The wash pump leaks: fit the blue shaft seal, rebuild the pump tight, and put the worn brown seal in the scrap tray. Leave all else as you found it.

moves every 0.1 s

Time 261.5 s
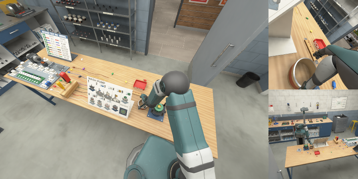C556 R520709355500600500478500597096t515487623i524606624m507606625e535571304 E535556

R501510499
R501514499
R501515499
R501512500
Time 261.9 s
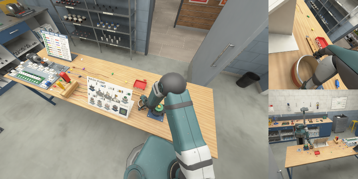C556 R520714355500600500478500597096t515487623i524606624m507606625e535576306 E535556

R500507500
hold
hold
Rt500501501i500498501m500499500
Rt500505501i500491501m500495500
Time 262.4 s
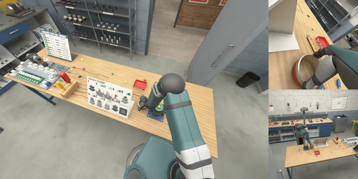C556 R520716355500600500478500597096t515487623i524606624m507606625e535578307 E535556

Ri500492501
Rt500507501i500497500m500495500
Rt500502501i500503500m500495500
Rm500495500
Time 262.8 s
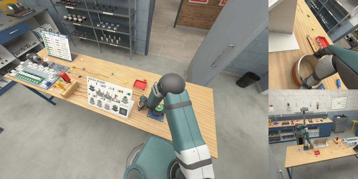C556 R520716355500600500478500597096t515491623i524602625m506601625e535577307 E535556

Rt500502501i500496501m500499500
Rt500515503i500489501m500494500
Rt500527504i499484502m500488501
Rt501535503i499483502m500483500
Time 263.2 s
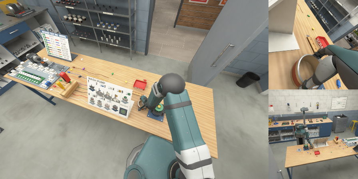C556 R520716355500600500478500597090t515493625i524598625m506599625e535578307 E535556

hold
Rt501534501i499482501m500483499
hold
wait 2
R500499500
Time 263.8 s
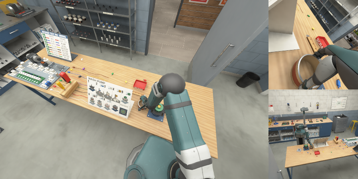C556 R520716355500600500478500597088t515495625i524598625m506599625e535578307 E535556

R500491500
R500480499
R502466498
R504456498500501500500
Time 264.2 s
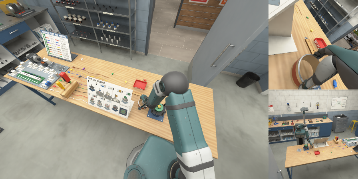C556 R520708355500600500478500597088t515495625i524598625m507599625e536571303 E535556

R507450496
R511449495500502500500t500532502i498482502
R517451492499504500500
R523455488499505500500
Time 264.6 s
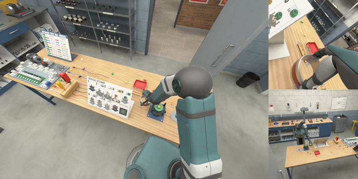C556 R524689353500600501480499598089t515495625i524598625m507599625e541553291 E535556

R532464484500507500500
R540474480500509500500
R544484478499510500500
R544492479499510499500
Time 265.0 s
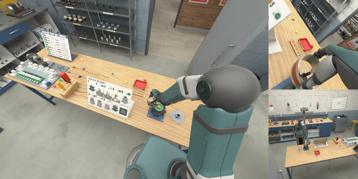C556 R540675345499600500493500600089t515495625i524598625m506599625e549543279 E535556

R536502483500508499500
R527512488500506499500
R517525493499504500500
R509533497
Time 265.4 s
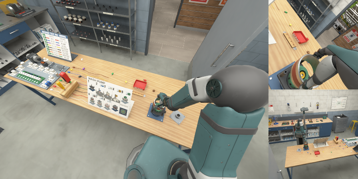C556 R551680339500600500503500600089t514495625i524598625m506599625e553544282 E535556

R504532499
R502525500
R501513500501500500500
hold
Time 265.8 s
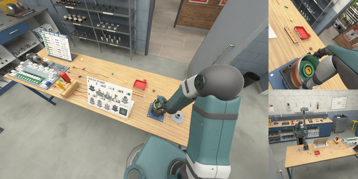C556 R552691339500600500503500600089t514495625i524598625m506599625e554552291 E535556

R500500499
Rt501531502m500483500
R500500500
R500502500499499499500
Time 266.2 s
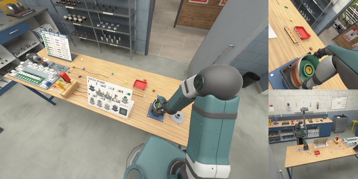C556 R552691339500600500503500600089t515495625i524598625m506599625e554552291 E535556

R500504500
R500505500499499499500
R500505500500498499500
R500505500
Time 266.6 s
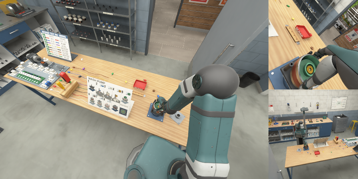C556 R552693339501600499501501600089t515495625i524598625m506599626e554554293 E535556

R500505500
R500506500
R500506500
R500499500
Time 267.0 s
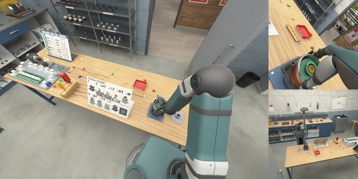C556 R552695339502600500500500600089t514494625i524598625m506599625e554555295 E535556

hold
hold
hold
hold
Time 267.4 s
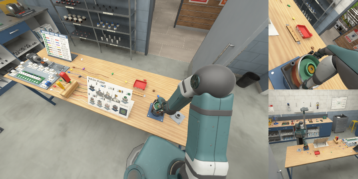C556 R552694339502600500500500600089t515494625i524598625m506598626e554555294 E535556

hold
R500501500t502527502i498483502m500484500
Rt501512502i499492501m500493500
Rt500499500i500501500m500501500
R500500500499500500500t500498500i500503500m500503500
Rt500497499i500505500m500505500
Rt500497499i500504500m500507500
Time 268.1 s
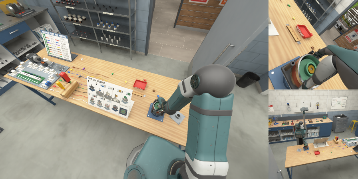C556 R552694339502600499500501600096t515491624i524602625m506602626e554555294 E535556

Rt500496499i500504499m500505500
Rt500498499
hold
hold
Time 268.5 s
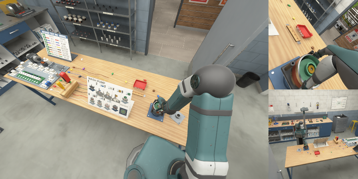C556 R551694339502600499500501600096t515487623i524604625m506606626e554555294 E535556

hold
hold
hold
R501495500
R501487500
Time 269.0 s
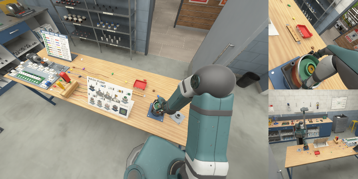C556 R552694339502600499500501600096t515488623i524604625m506606626e554554293 E535556

R502479499
R505472499500501500500
R513477498500504500500
R523487497500507500500
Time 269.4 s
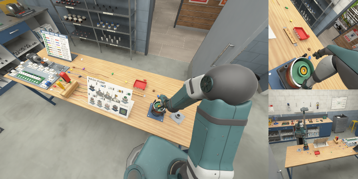C556 R554684339502600499503501600096t515488623i524604625m506606626e555547285 E535556

R535499495500510500500
R544508494500512500500
R548516491500514500500
R549522490501514500500
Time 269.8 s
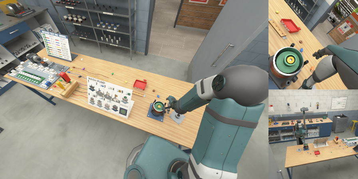C556 R570686336501600499519501598096t515488623i524604625m506606626e564548286 E535556

R548527489501513500500
R545530489500513500500
R543531488500512500500
R540531487501511500500
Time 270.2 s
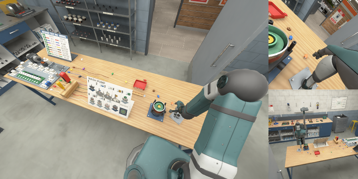C556 R588699332499600499537501593096t515488623i524604625m506606626e577559292 E535556

R533525489501509499500
R525519491500506499500
R515511494500504499500
R507504497
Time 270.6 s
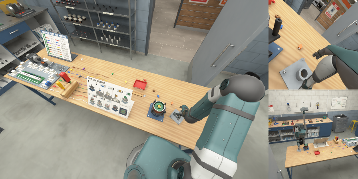C556 R598707329500600500546500589096t515488623i524604625m506606626e585567295 E535556

hold
hold
R500502500t500505502i500498501m500498500
R500505500t500515502i500488501m500488500
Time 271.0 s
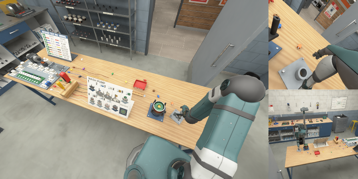C556 R599707329500600500547500588096t515489623i524604625m506606626e586567295 E535556

R500506500
R500505500i500490500m500489500
R500505499500500500500t500507499i500491499m500489500
R500505499t500508500i500491500m500488500
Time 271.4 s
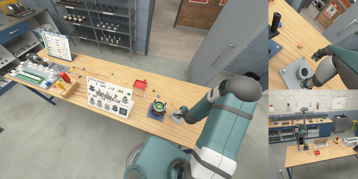C556 R599710328500600500547500588072t515504625i524590626m506592626e586569296 E535556

R500505500t500504500i500499500m500498500
R500506500t501519499i499492500m500492499
R499506500t500503500i500498500m500497500
R500505500t501518498i499489499m500488498
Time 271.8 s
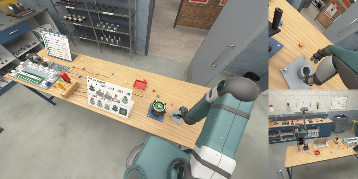C556 R599712328500600500547500588049t515518625i523582626m506582625e587572297 E535556

R500505500t500494500i500501500m500500501
R500505499m500502500
R500505499
R500505500
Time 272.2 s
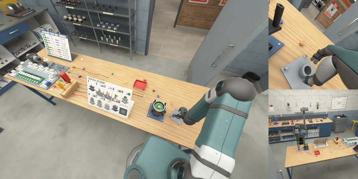C556 R599714328500600500547500588054t515513625i523582626m506582625e588574298 E535556

hold
Rt500499500
hold
hold
R500506500
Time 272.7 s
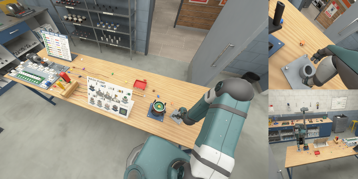C556 R599715328500600500547500588056t515512625i523582626m506583625e588574299 E535556

R500512500
R500515500
R500513500
R500508499
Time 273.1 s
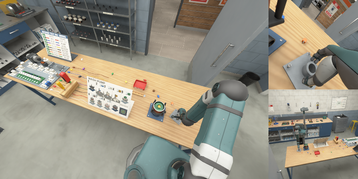C556 R599720328500600500547500588056t515512625i523582626m506583625e589580301 E535556

hold
R500500500
hold
Rt500505500i500496500m500495500
hold
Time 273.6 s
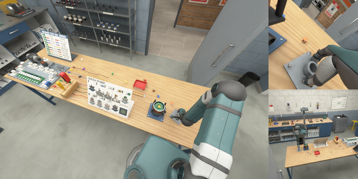C556 R599721328500600500547500588052t515514625i523581626m506580625e589581301 E535556

Ri500496500m500495500
Rt500504500i500495500m500495500
Rt500504500i500495500m500495500
Rt500504500i500494500m500495500
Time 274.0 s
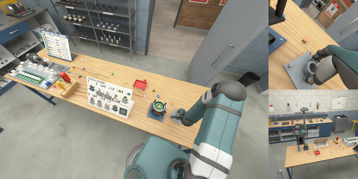C556 R599721328500600500547500588041t515518625i523575626m506574625e589580301 E535556

Rt500504500i500494500m500495500
Rt500504500i500494500m500495500
Rt499500500i500494500m501500500
Rt500503499i500498499m500499499
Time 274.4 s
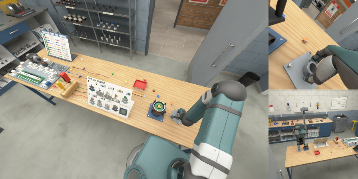C556 R599721328500600500547500588037t515519625i524570626m507572625e589580301 E535556

Rt500508499i500497499m500498499
Rt501512498i500496499m499496499
Rt501509498i500497499m500497499
Ri499495499m500496499
